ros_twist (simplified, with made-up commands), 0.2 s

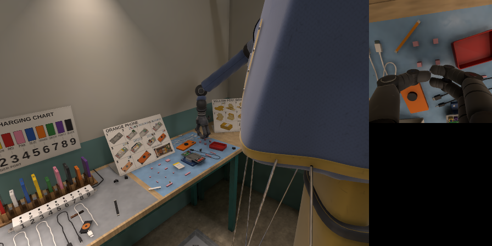R 478 -718 60, 0 0 -100, -77 64 0, 0, tips 0 -11 158, 15 9 159, -15 9 160. Base. Camera 155 648 676, 30 -89 -33, -95 -30 -5

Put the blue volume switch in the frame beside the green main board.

twist: {linear: {x: 0.024, y: 0.207, z: 0.007}, angular: {x: -0.01, y: -0.01, z: 1.47}}
gripper: {position: 0.000}
thumb: {thumb_x: 0.000, thumb_y: 0.000, thumb_z: 0.000}
index: {index_x: 0.000, index_y: 0.000, index_z: 0.000}
middle: {middle_x: 0.000, middle_y: 0.000, middle_z: 0.000}
cmd_vel: {linear: {x: 0.000, y: 0.000}, angular: {z: 0.00}}
